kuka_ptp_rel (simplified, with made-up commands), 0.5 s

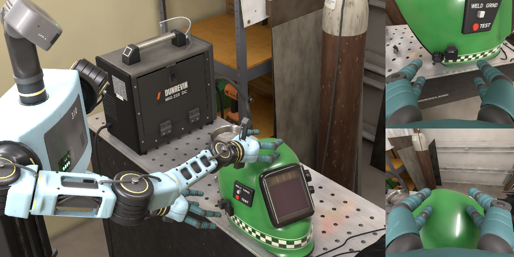R joints 68 -19 -92 49 23 -12 142, 535 329 266, 47 83 -30, 86 -50 -2, 64, tips 19 -40 131, 19 40 131, -19 40 131, -19 -41 131. L joints -35 -7 -22 117 103 56 -14, 375 222 96, 69 55 -46, 62 -78 0, 95, tips 18 55 131, 19 -56 132, -19 -56 132, -19 56 132. Torso joints 917. Camera 737 -1091 1181, -24 83 -51, 97 24 -7

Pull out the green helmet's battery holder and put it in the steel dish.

R: PTP_REL {A1 -0.04, A2 0.06, A3 0.07, A4 0.12, A5 -0.09, A6 -0.07, A7 0.00}
R: GRIP(64.0)
R: SET_ring({ring_x 0.0, ring_y 1.3, ring_z -1.4})
L: PTP_REL {A1 3.15, A2 -0.09, A3 2.41, A4 -2.56, A5 2.65, A6 -1.06, A7 -1.34}
L: GRIP(47.9)
L: SET_thumb({thumb_x 0.1, thumb_y -24.2, thumb_z -18.6})
L: SET_index({index_x 0.0, index_y 21.9, index_z -15.5})
L: SET_middle({middle_x 0.0, middle_y 19.4, middle_z -13.2})
L: SET_ring({ring_x 0.0, ring_y -21.5, ring_z -15.5})
